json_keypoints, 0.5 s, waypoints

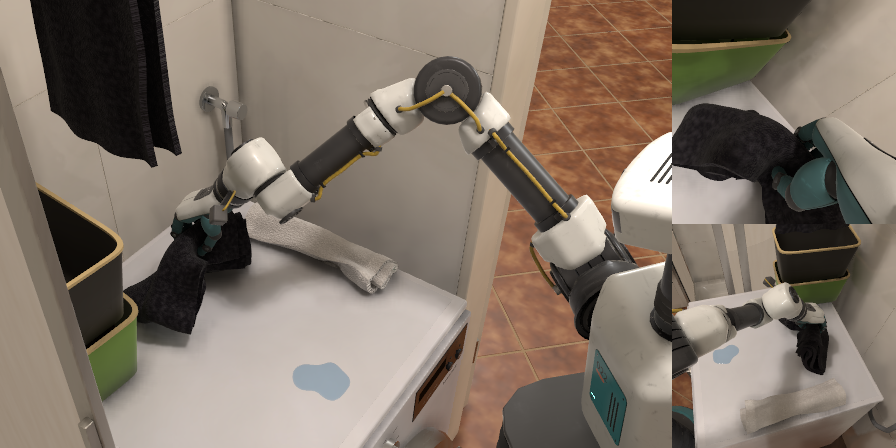R 609 -479 118, 0 0 -100, 87 -50 0, 14, tips 20 47 119, 19 78 125, 4 74 126, -13 72 122, -28 73 109. Camera 585 530 1029, -16 -74 -65, -98 19 1
{"arm": {"points": [609.0, -478.9, 238.5, 594.5, -470.5, 118.5, 623.7, -487.1, 118.5], "thumb": [20.2, 47.2, 118.9], "index": [19.5, 77.7, 125.3], "middle": [3.8, 73.7, 125.6], "ring": [-12.6, 71.8, 121.7], "little": [-27.9, 73.2, 109.2]}}

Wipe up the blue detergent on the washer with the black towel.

{"arm": {"points": [610.6, -478.2, 250.8, 602.3, -473.4, 130.7, 619.7, -483.4, 130.8], "thumb": [19.2, 65.2, 109.9], "index": [20.1, 60.2, 121.4], "middle": [4.2, 62.2, 122.3], "ring": [-12.5, 70.4, 121.5], "little": [-27.9, 72.1, 109.2]}}
